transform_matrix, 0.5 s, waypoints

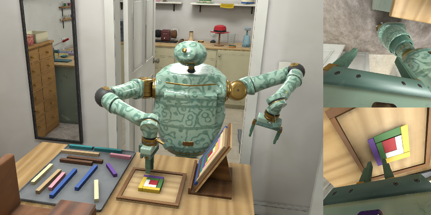R 529 -174 61, 1 0 -100, 97 -25 1, 28. L 259 362 111, -22 -15 -96, -21 -96 20, 110. Base. Camera 1842 -63 806, -94 -5 -33, -6 100 2
right matrix: 0.249 0.969 0.005 0.529 0.969 -0.249 -0.005 -0.174 -0.003 0.006 -1.000 0.061; gripper: 0.028
left matrix: 0.951 -0.212 -0.224 0.259 -0.248 -0.958 -0.147 0.362 -0.184 0.195 -0.963 0.111; gripper: 0.110
base: 0.000 0.000 0.000

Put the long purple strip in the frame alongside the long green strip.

right matrix: 0.766 0.643 -0.004 0.483 0.643 -0.766 -0.001 -0.323 -0.004 -0.001 -1.000 0.064
left matrix: 0.951 -0.212 -0.224 0.259 -0.248 -0.958 -0.146 0.361 -0.184 0.194 -0.964 0.111
